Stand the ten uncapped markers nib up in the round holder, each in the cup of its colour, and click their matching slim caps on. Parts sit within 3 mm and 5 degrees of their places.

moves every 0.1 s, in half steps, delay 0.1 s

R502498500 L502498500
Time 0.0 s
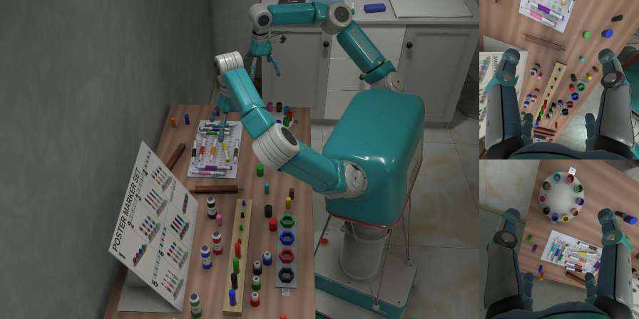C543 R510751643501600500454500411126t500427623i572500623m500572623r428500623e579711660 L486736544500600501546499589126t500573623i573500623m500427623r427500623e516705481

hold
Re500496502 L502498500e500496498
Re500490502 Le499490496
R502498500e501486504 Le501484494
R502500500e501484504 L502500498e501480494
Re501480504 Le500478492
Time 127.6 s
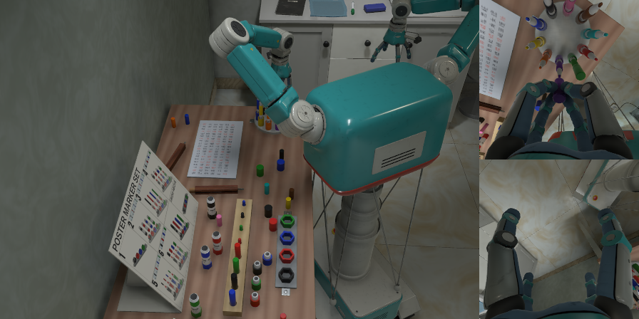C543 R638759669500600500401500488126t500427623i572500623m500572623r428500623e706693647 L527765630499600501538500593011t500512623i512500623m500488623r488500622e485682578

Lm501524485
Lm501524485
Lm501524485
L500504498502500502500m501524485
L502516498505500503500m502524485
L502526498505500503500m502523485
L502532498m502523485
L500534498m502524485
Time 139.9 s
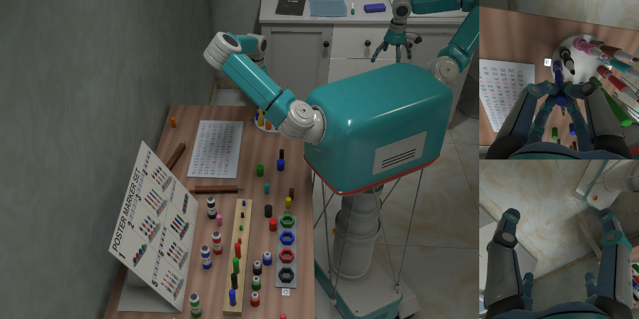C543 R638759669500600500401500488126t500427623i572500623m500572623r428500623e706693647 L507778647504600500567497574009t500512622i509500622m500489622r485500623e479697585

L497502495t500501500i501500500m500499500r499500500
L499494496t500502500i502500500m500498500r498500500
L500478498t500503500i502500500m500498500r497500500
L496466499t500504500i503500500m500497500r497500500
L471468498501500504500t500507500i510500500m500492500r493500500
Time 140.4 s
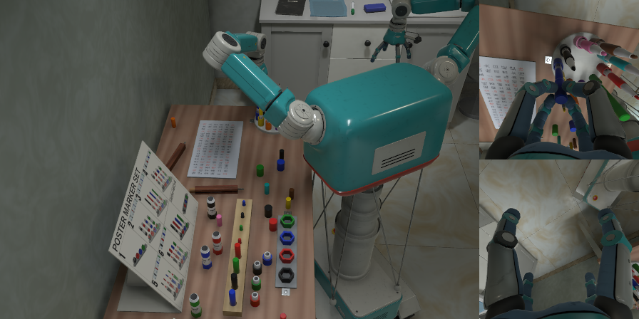C543 R638759669500600500401500488126t500427623i572500623m500572623r428500623e706693647 L507775646504600499567498574016t500515623i512500622m500486622r482500623e479696585

L442480494503500505500r495500500
L413496491503500504500i508500501m500494501r497500500e475504468
L396506491503500504500t500502500
L388510492503500505500
L388512492501500506500
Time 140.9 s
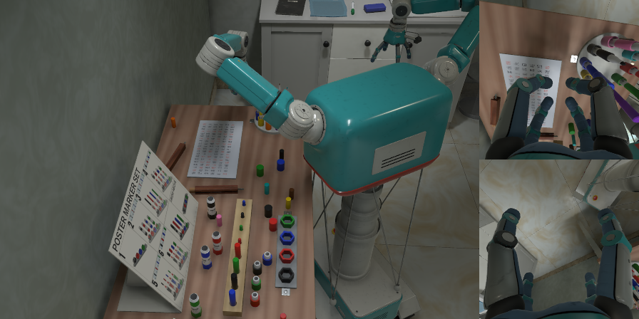C543 R638759669500600500401500488126t500427623i572500623m500572623r428500623e706693647 L483774645500600501568499574031t500522623i522500623m500478623r478500623e472698576

L388514490501500506500
L388514492503500505500
L388514492503500505500
L388516492503500505500e487526497
L390518492503502505500e489528506
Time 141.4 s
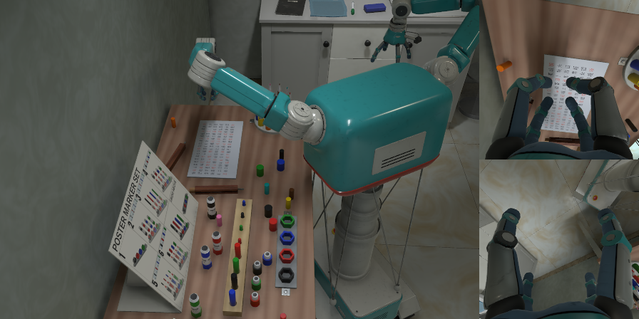C543 R638759669500600500401500488126t500427623i572500623m500572623r428500623e706693647 L452778643495600503567501574031t500522623i522500623m500478623r478500623e466705572

L390518492501502506500
L390520492501500506500
L394522493503500505500
L415524493503500505500
L442526494503500505500
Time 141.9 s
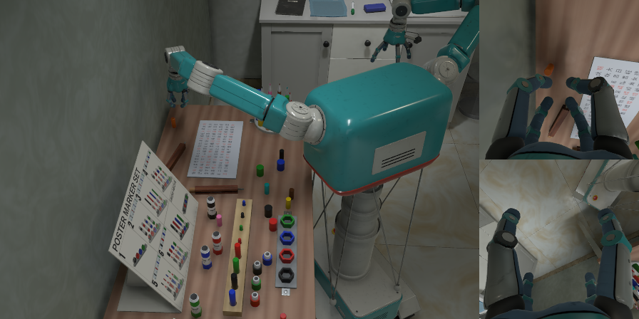C543 R638759669500600500401500488126t500427623i572500623m500572623r428500623e706693647 L426784641491600505568502573031t500522623i522500623m500478623r478500623e465714575

L471526496503500505500
L492522500503500505500
L500512500
hold
hold
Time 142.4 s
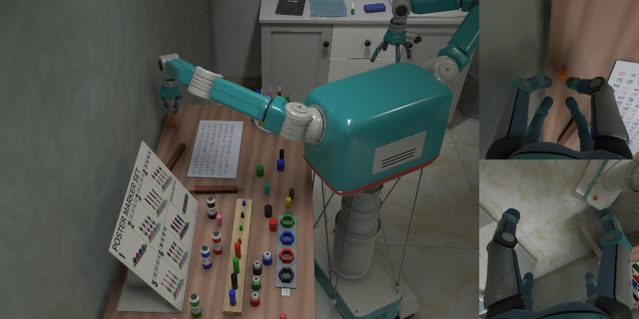C543 R638759669500600500401500488126t500427623i572500623m500572623r428500623e706693647 L420790641488599507568504573031t500522623i522500623m500478623r478500623e464720577

hold
hold
hold
hold
hold
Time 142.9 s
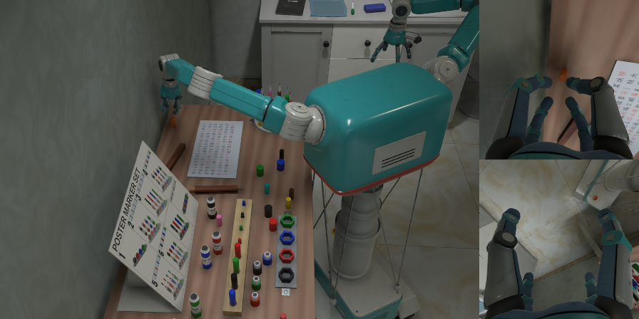C543 R638759669500600500401500488126t500427623i572500623m500572623r428500623e706693647 L420790641488599507568504573031t500522623i522500623m500478623r478500623e464720577

hold
hold
hold
L502510500
L502526500
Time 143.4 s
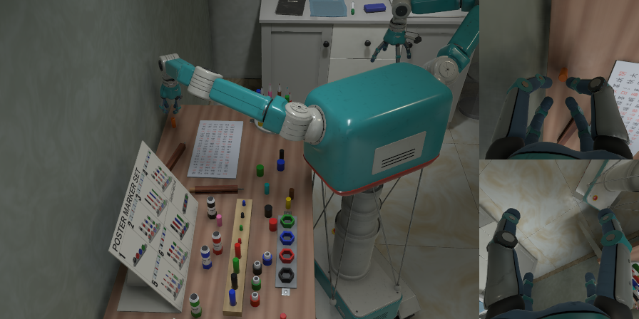C543 R638759669500600500401500488126t500427623i572500623m500572623r428500623e706693647 L420790641488599507568503573031t500522623i522500623m500478623r478500623e464720577

L502538500
L500540500
L502538500
L502534500
L500524498
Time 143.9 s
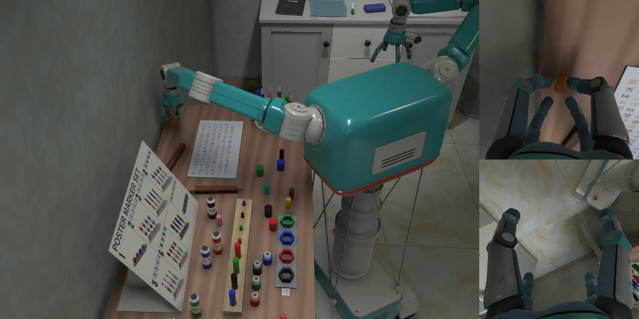C543 R638759669500600500401500488126t500427623i572500623m500572623r428500623e706693647 L420801641488599507568503573031t500522623i522500623m500478623r478500623e464726579

L500516498
L502508500
hold
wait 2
L500500498t500496500i495500500m500505500r505500500
L500502498
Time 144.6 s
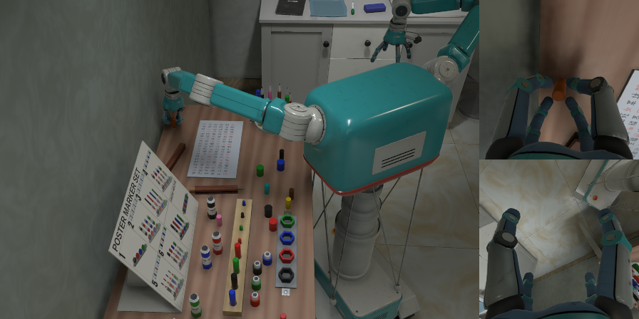C543 R638759669500600500401500488126t500427623i572500623m500572623r428500623e706693647 L420804641488599507568504573031t500522623i522500623m500478623r478500623e464729579

Lt500496500i495500500m500505500
Lt500496500i495500500m500505500r505500500
Lt500496500i495500500m500505500r505500500
Lt500496500i495500500m500505500r505500500
L500494500t500496501i495500500m500505500r505500500
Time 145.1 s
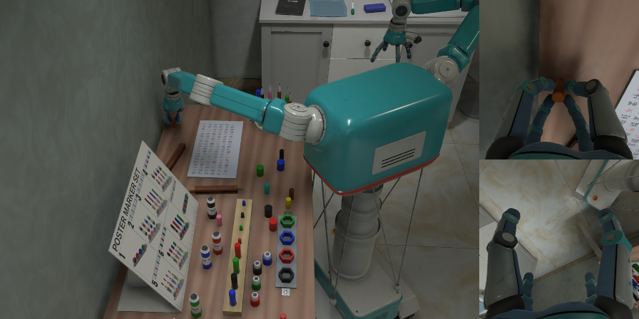C543 R638759669500600500401500488126t500427623i572500623m500572623r428500623e706693647 L420805641488599507568504573017t500516623i515500623m500485623r485500623e464729580

L500490500t500496501i499500500m500506500r501500500
L502478498t500493496i488500493m500512493r512500493
L504462497t500485490i477500485m500523484r523500485
L516444497500504500500t500479485i470500477m500530476r530500477
L534432495498508498500t500480486i471500478m500528478r529500479e499442476
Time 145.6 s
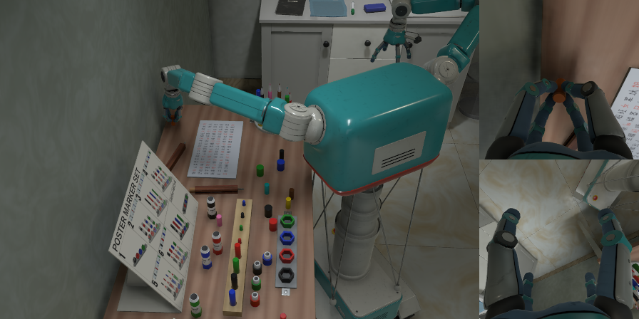C543 R638759669500600500401500488126t500427623i572500623m500572623r428500623e706693647 L420801641488599507568504574011t500513623i512500623m500488623r487500623e464726579

L565434491497508496500i472500479e499430467
L594442489497508496500t500481487r528500480
L607448486497510496500
L609452486497510496500
L611454485497510496500
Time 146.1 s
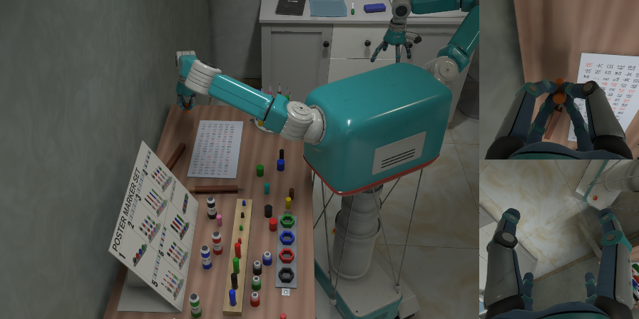C543 R638759669500600500401500488126t500427623i572500623m500572623r428500623e706693647 L439785639490599506573503568010t500513622i512500622m500489622r488500622e464709570

L611456485499510496500
L612458487499508496500e514458487
L612462487497508496500
L614464487497510496500
L613466485497510496500
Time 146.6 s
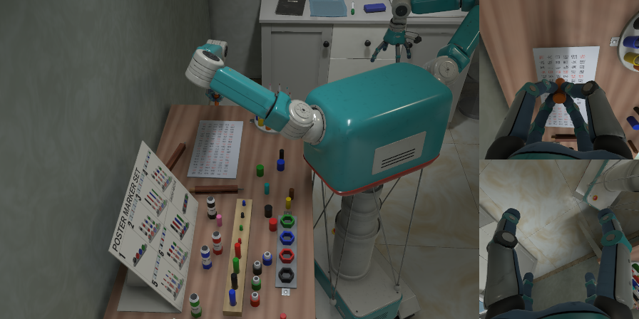C543 R638759669500600500401500488126t500427623i572500623m500572623r428500623e706693647 L470774636493600505579503561010t500513622i512500622m500489622r488500622e467698565

L613468485497508496500
L616470487497508496500e527468521
L614472487497510496500e532468526
L607472486497510496500e532470526
L589478488497510496500e530478525
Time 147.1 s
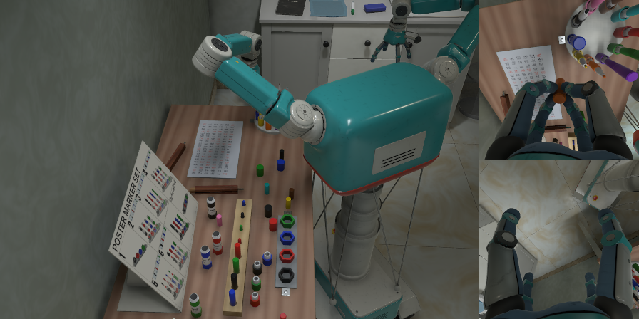C543 R638759669500600500401500488126t500427623i572500623m500572623r428500623e706693647 L501767632496600503584502554010t500513622i512500622m500489622r488500622e473690569

L570484492499510496500
L544496495499508496500
L520506496497508496500
hold
L500502500500502498500
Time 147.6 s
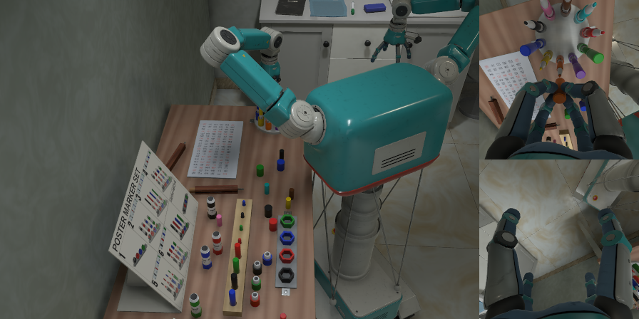C543 R638759669500600500401500488126t500427623i572500623m500572623r428500623e706693647 L517765630499600501588501547010t500513622i512500622m500489622r488500622e478687574

hold
hold
L500508498505500503500
L497520496509500504500
L499530496
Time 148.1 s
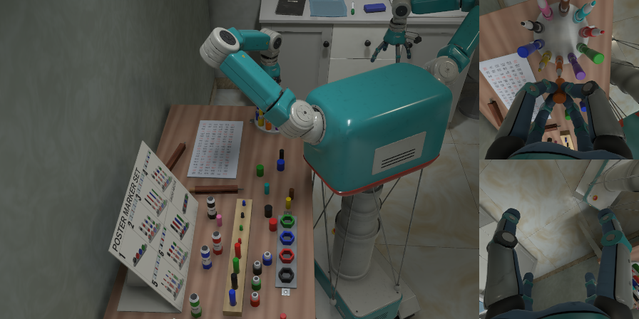C543 R638759669500600500401500488126t500427623i572500623m500572623r428500623e706693647 L517767630498600503589500546010t500513622i512500622m500489622r488500622e478687574

L500534498502500502500
L502536500
L502534500
L500526498
L500518498
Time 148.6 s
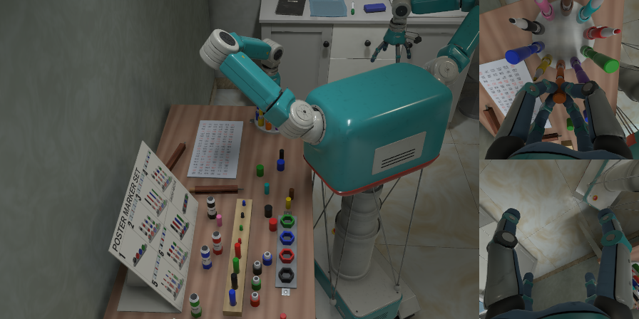C543 R638759669500600500401500488126t500427623i572500623m500572623r428500623e706693647 L517776630497600505589500546010t500513622i512500622m500489622r488500622e477691577

L502516498e504502509
L502518498t500481487i473500481
L499522496
L497528496t500482488i472500480r528500480
hold
